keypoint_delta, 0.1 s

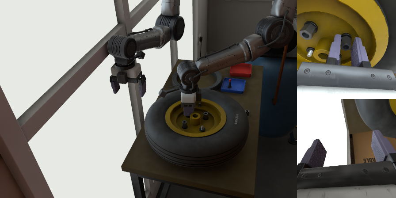R -127 585 870, 0 100 0, 94 0 -33, 94. L 91 724 898, 0 100 0, 16 0 99, 24. Camera 837, -6 59 81, 100 10 0

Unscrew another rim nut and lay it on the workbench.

R500500500 L498500501519500491480500508
